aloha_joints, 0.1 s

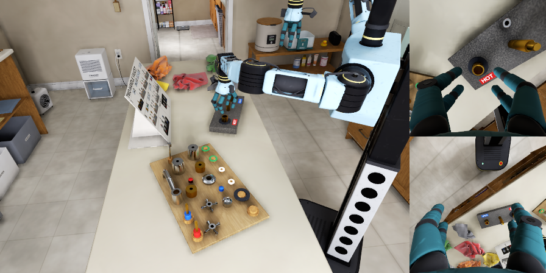R joints -21 133 52 115 -45 91 142, 363 -194 368, 0 0 -100, 0 100 0, 112, tips 19 -66 131, 19 66 131, -19 66 131, -19 -66 131. L joints 94 16 -106 69 99 -78 123, 552 67 112, 0 1 -100, -33 -95 -1, 53, tips 19 34 131, 19 -34 131, -19 -34 131, -19 34 131. Torso joints 731. Base. Camera 68 1038 767, 42 -68 -61, -86 -50 -4
[1.647, 0.272, -1.844, 1.201, 1.726, -1.363, 2.141, 0.47, 0.019, 0.034, 0.131, 0.019, -0.034, 0.131, -0.019, -0.034, 0.131, -0.019, 0.034, 0.131, -0.367, 2.318, 0.908, 2.001, -0.781, 1.595, 2.486, 1.00, 0.019, -0.066, 0.131, 0.019, 0.066, 0.131, -0.019, 0.066, 0.131, -0.019, -0.066, 0.131, 0.731, 0.000, 0.000, 0.000]

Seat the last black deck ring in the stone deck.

[1.652, 0.296, -1.846, 1.235, 1.723, -1.362, 2.128, 0.49, 0.019, 0.036, 0.131, 0.019, -0.036, 0.131, -0.019, -0.036, 0.131, -0.019, 0.036, 0.131, -0.366, 2.317, 0.908, 2.002, -0.781, 1.595, 2.487, 1.00, 0.019, -0.066, 0.131, 0.019, 0.066, 0.131, -0.019, 0.066, 0.131, -0.019, -0.066, 0.131, 0.731, 0.000, 0.000, 0.000]
